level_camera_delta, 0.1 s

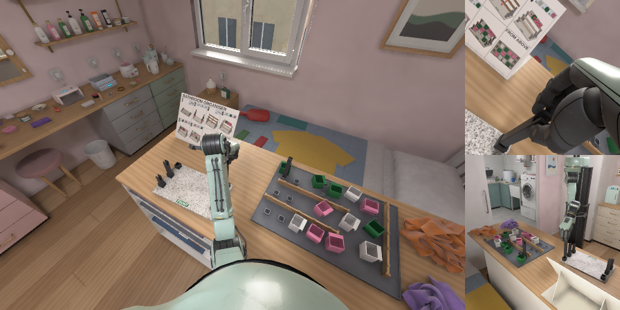R -30 634 547, -1 100 0, 39 0 92, 15, tips 20 39 148, 30 73 150, 8 72 150, -13 52 68. Base. Camera 844, 0 73 68, 100 0 0

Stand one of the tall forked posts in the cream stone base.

R500503500499498497486t500512496i499494498m499494498r500500500
